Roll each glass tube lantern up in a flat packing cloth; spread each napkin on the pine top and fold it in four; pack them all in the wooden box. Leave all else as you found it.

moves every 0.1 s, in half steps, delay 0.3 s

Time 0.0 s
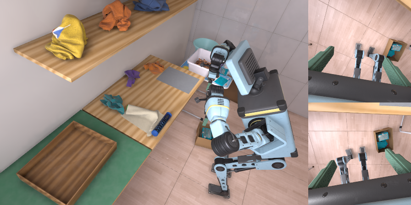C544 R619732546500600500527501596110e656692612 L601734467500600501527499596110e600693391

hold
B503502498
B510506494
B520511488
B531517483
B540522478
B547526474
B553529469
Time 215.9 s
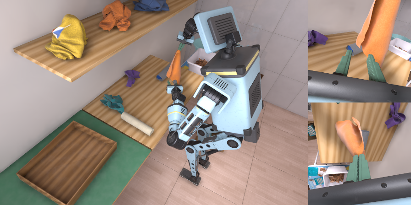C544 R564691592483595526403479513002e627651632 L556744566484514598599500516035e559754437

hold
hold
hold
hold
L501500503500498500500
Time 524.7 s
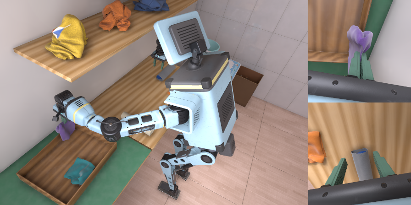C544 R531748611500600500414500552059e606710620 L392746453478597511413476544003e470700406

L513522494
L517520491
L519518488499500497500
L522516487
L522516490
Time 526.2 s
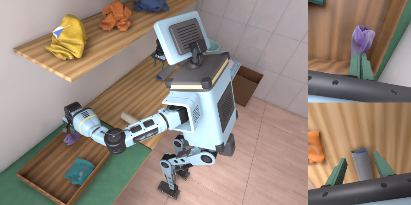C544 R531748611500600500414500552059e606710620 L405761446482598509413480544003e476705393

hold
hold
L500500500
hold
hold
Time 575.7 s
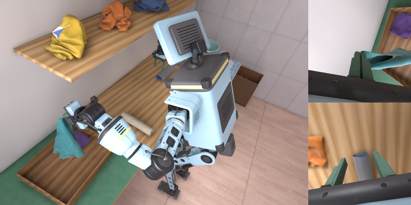C544 R531747609494599492414499552056e610710621 L420681410430557543549582471002e522680353

R498494487484500511500 L537498567
R498492487486500512496 L539496568504502500500
R498492487487500511500 L538496565504502500500e476508509
R498490485485500510500 L537498567
R497492486484500511500 L535498566502502501500
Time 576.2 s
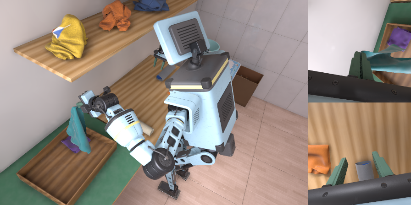C544 R530745605484596478414497551056e615710621 L430680428430555546547583471002e521679354

R498494487484500511500 L537498567502504501500
R498492485484500511500 L540498566
R497494482484500511496 L540498566503502499500
R497494482485500510500 L538500565501504498500
R496496479483500509500 L540500566501504498500
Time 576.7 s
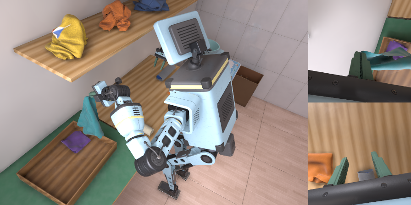C544 R530743602474590465414496552052e620711620 L441679445431554549546584473002e513681357

R496496476482502510500 L540500566501502498500
R497498477482502510500 L540500566500502496500
R497498477480502509500 L540502566500504496500e428512566
R495496478480502509496 L540502566500504496500e433504572
R495496478482502510500 L541502564
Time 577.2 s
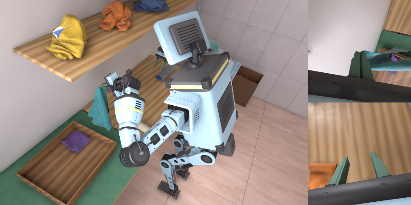C544 R529742595465579451415495553048e625712619 L453679465433554551547584472002e491687371

R496498476482502510500 L540502566499504497500
R496498476480502509500 L540502566500504496500
R496496476480502509497 L541502564500504496500
R496496476482502510500 L541502564500504496500
R497496477482502510500 L541502564e467480585
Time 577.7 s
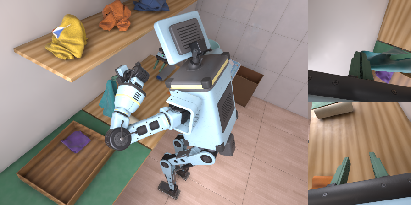C544 R528741590458568440417497555044e627714618 L463680481437556553549582471002e478688388

R496496479483502509500 L538504560500502496500e480466572
R496498479483502509500 L537506555499502495500e486464559
R496496479484502511500 L536506549497502493500e490462555
R496500479485500510496 L533510546495502492500e493464550
R497500482486500508500 L531512542496502491500e498466543
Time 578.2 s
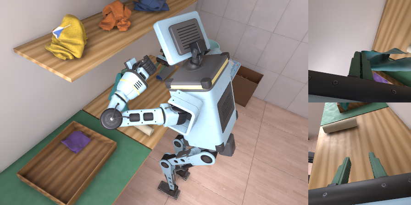C544 R526740584451553430418499557041e630717617 L474681498440559555551580470002e468683410

R497502482486502508500 L529514536496502491500e502468539
R497500482488502509500 L529514534496500491500e502474543
R497502482488502509497 L527516533495500490500e499486544
R497502482488502509500 L527514533495502490500e502482539
R496500484488502509500 L527514533495502490500e506470532
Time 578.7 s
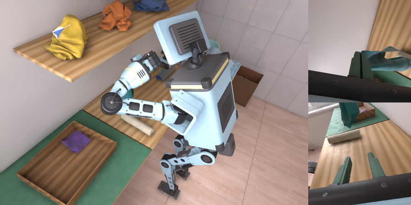C544 R525740579446538425419500558037e632721615 L483683509445565553557575466002e467673424

R498500485488502509500 L526512530495500492500
R498502487489502507500 L524512526495500492500
R498500487491502507500 L517510522497500493500
R499500490494500506500 L513508517499500495500
R500500493495500504500 L512506512498500496500
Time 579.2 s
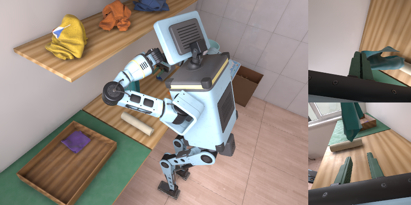C544 R524740574442525422420500560034e633726612 L491687518451572549563568462002e468667435

R499500497 L508504507
R499500497
hold
L500500500
hold
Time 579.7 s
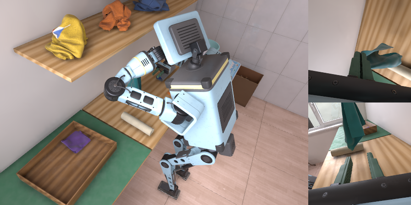C544 R524740572441518421420500560034e634729610 L494689522454575548566565461002e468667441

hold
hold
hold
hold
hold
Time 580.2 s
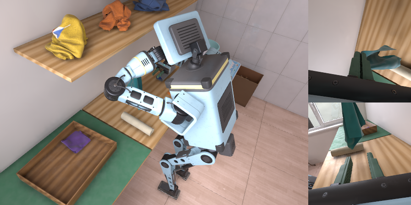C544 R524740571441518421420500560034e634729610 L494689522454575548566565461002e468667441

hold
hold
hold
hold
hold
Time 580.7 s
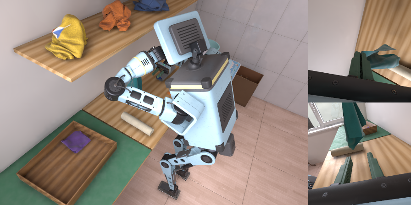C544 R524740571441518421420500560034e634729610 L494689522454575548566565461002e468667441

hold
hold
hold
hold
hold
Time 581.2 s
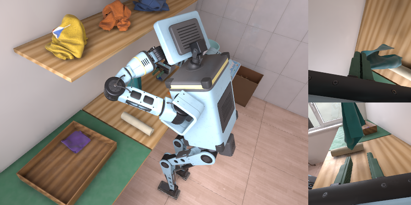C544 R524740571441518421420500560034e634729610 L494689522454575548566565461002e468667441

hold
hold
hold
hold
hold
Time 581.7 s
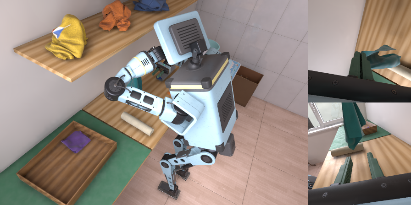C544 R524740571441518421420500560034e634729610 L494689522454575548566565461002e468667441

hold
hold
hold
hold
hold
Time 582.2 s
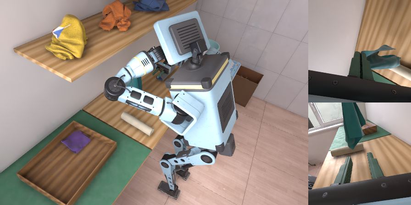C544 R524740571441518421420500560034e634729610 L494689522454575548566565461002e468667441

hold
hold
hold
hold
hold
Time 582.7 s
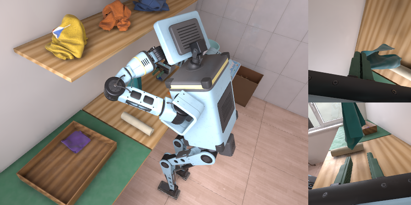C544 R524740571441518421420500560034e634729610 L494689522454575548566565461002e468667441

hold
hold
hold
hold
hold
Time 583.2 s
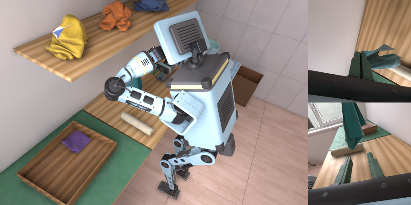C544 R524740571441518421420500560034e634729610 L494689522454575548566565461002e468667441

R500500496499502502500 L500500500501498498500
R499502490499504502500 L500502500502496497500
R496504484499508502500 L500502500502492497500
R495504478499512502500 L500500500505488496500
R495504469497514501500 L500500500508484495500e506482501
R495504462496516502500 L500500500509482493500e509470493
R492506458498518503500 L500500500509480493500
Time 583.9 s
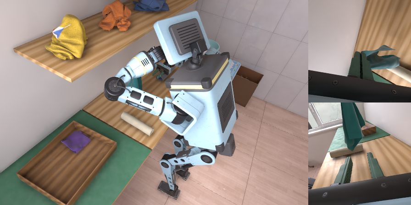C544 R524741569438517423422499563034e635729610 L494690522454576547568564464002e468667442

R492508458498520503500 L500500500510478492500
R491506460495520504500 L500500500510478492500
R494506459495520504500 L500502500508480491500e506482501
R494506459498520503500 L500502500510480492500e511470497
R492504458498520503500 L500500500509478493500
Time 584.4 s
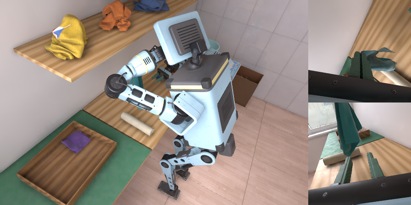C544 R522743558425513435434499575034e639731607 L494690522450575544578561484002e470663443

R493504461496518502500 L500502500507482492500
R495504466495516504500e460468532 L500500500506484494500
R494506468497516505500e456482523 L500500500505488496500e503492502
R493508465498516503500e457504509 L500500500505490496500e505484499
R491508464499516502500 L500500500504492498500e506482494
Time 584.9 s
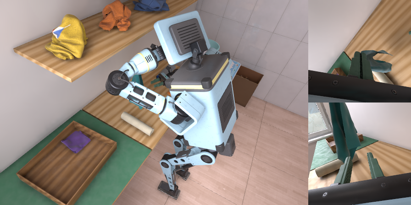C544 R520744548415509448447500585034e636729610 L494690522448575541583556501002e471659443

R489508463498514503500 L500502500503496499500
R490508466498514503500 Le502488492
R491508469498514503500 L500502500
R491506472498512503500
R491504476498508503500
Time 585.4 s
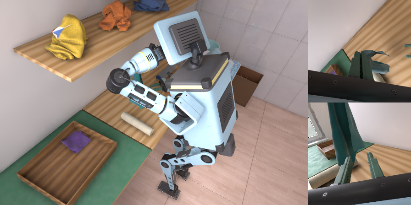C544 R517746539408504460460500592034e625731611 L494690522447575539584554511002e472656443

R494502483501506503500 L500502500
R496502488499506502500
R497502493
hold
hold
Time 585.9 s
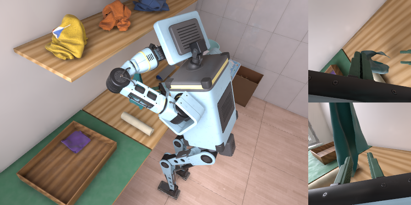C544 R515747532405501469469500595034e619740606 L494691522447575539584553511002e473655443

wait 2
R498500499
R492500498500502500500
R486500496500506500500
R481498496500506500500
R480498495500506500500
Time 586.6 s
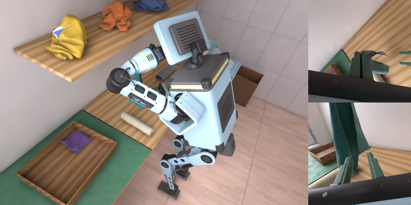C544 R514747531404500471471500596034e618741605 L494691522447575539584554510002e473655443

R477500496500508500500
R479502497500506500500
R479500497500504500500
R480498498500504500500e475504494
R480500498500504500500
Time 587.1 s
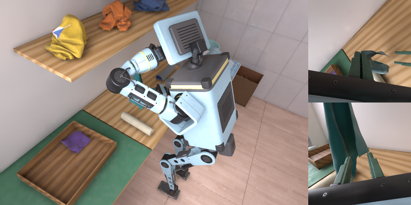C544 R509747530403500477477500597034e613745602 L494691522447575539584554511002e473655443

R479500499
R482500499500502500500
R487500499
R491500499500502500500
hold
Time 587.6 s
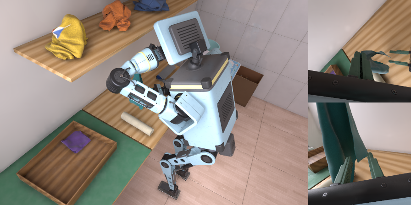C544 R503747529402500480480500598034e607747600 L494691522447575539584554510002e473655443

hold
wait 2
R499500497500500500484
R499500495500500500466
hold
R499500497
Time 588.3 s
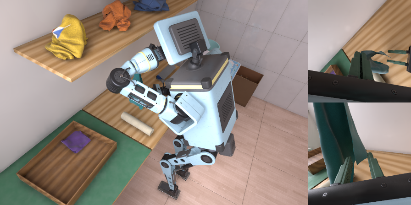C544 R502747529402500481481500598034e606747599 L494691522447575539584554510002e473655443

hold
hold
hold
hold
hold
